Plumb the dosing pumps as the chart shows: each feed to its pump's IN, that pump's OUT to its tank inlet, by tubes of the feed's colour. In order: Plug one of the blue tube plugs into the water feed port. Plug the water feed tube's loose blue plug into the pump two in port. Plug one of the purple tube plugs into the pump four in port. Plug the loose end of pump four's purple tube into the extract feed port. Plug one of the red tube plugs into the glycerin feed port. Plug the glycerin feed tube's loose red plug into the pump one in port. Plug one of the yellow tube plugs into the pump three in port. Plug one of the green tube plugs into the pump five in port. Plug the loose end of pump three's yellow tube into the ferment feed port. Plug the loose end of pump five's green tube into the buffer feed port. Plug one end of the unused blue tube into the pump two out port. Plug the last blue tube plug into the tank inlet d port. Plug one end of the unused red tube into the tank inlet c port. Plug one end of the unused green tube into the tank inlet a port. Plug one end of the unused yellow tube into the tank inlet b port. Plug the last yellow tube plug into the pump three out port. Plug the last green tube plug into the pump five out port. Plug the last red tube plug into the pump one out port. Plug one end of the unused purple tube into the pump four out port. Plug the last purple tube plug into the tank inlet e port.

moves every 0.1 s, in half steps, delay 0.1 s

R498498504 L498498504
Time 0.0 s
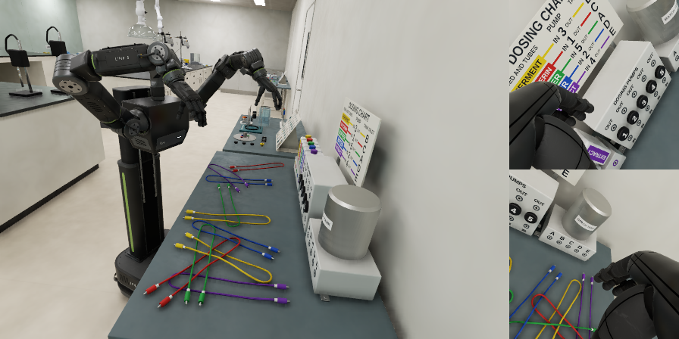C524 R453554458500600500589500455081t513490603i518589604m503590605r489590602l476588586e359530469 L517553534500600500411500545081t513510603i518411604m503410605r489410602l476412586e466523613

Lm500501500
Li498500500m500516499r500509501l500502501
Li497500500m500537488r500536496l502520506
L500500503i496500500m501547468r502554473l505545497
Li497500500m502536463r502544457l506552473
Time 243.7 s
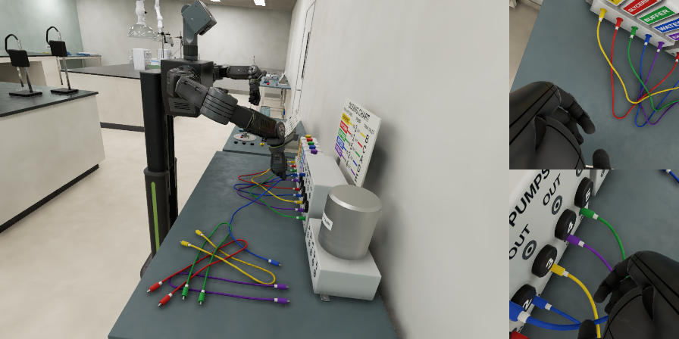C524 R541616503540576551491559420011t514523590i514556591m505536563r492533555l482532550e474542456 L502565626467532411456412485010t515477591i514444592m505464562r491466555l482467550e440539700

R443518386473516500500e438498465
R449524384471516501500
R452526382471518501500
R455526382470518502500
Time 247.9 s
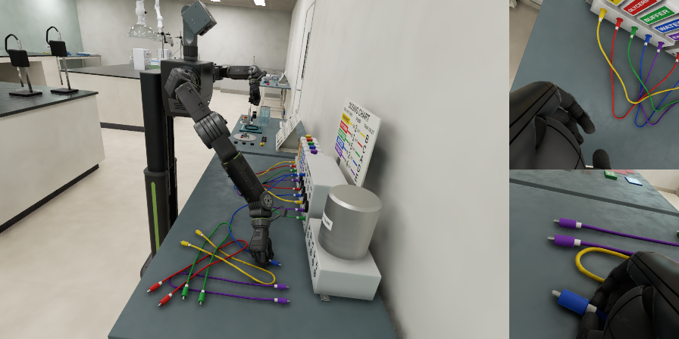C524 R525657416541589481457500409000t515530591i516547592m505536562r492534556l483533550e469562458 L502565626467532411456412485010t515477591i514444592m505464562r491466555l482467550e441539700

Rt500504500i501495499
Rt499505499i500494498
Rt499501498i500498498
Rt500506496i501493495m500500498r500500499l500500499
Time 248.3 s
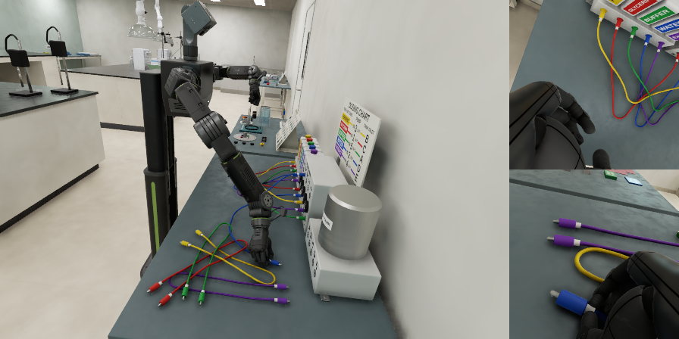C524 R525657416541589481457500409000t515531592i515545593m505536562r492534556l483533550e469562458 L502565626467532411456412485010t515477591i514444592m505464562r491466555l482467550e441539700

Rt501511493i502489492m500500497r500500497l500500498
hold
Rt500508497i501492496m500500497l500500498
Rt500506497i501494497m500500497r500500498l501500498
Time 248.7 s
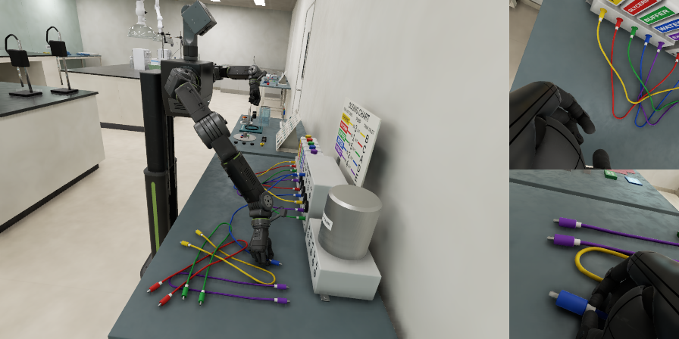C524 R525657416541589481457500409000t516531590i517544592m505537560r492534553l482533548e469562458 L502565626467532411456412485010t515477591i514444592m505464562r491466555l482467550e441539700

Rr500500498
Rm500500497r500500498l500500498
R500492500r500500498l500500498
R498482501m500500498r500500498
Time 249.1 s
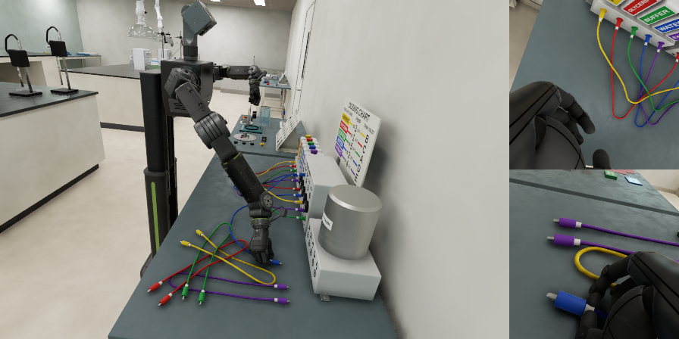C524 R525657416541589481457500409000t516531591i518544592m505537556r492534551l482533546e469562458 L502565626467532411456412485010t515477591i514444592m505464562r491466555l482467550e441539700

R498468501m500500498r500500498l500501498
R497456500r500501498
R497434500m500501498
R497418500l500501499
